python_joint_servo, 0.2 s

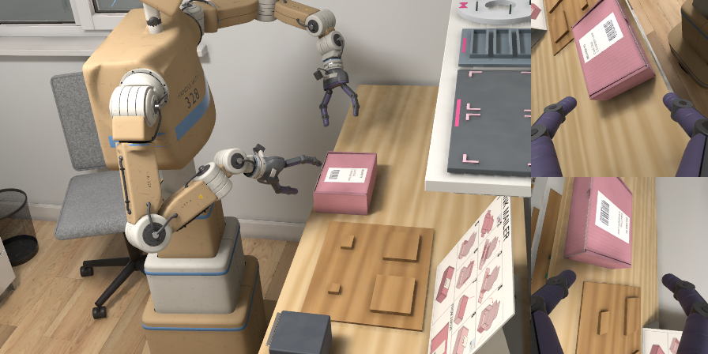R joints -1 28 -36 132 -9 -54 52, 380 -95 149, 72 47 -51, 61 -8 79, 99, tips 0 -58 146, 0 57 146. L joints 83 51 -96 83 -48 26 94, 464 230 157, 12 -65 -75, -79 39 -47, 100, tips 0 58 146, 0 -58 147. Torso joints 553. Base. Camera 580 -1662 1140, -16 83 -53, 99 13 -11
right.servo_j([-0.025, 0.489, -0.626, 2.303, -0.158, -0.934, 0.912])
right.gripper.move(0.099)
right.move_thumb(0.000, -0.058, 0.146)
right.move_index(0.000, 0.057, 0.146)
left.servo_j([1.457, 0.882, -1.675, 1.452, -0.834, 0.460, 1.648])
left.gripper.move(0.100)
left.move_thumb(0.000, 0.058, 0.146)
left.move_index(0.000, -0.058, 0.147)
torso.move(0.553)
base.move(0.000, 0.000, 0.000)

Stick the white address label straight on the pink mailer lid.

finish()
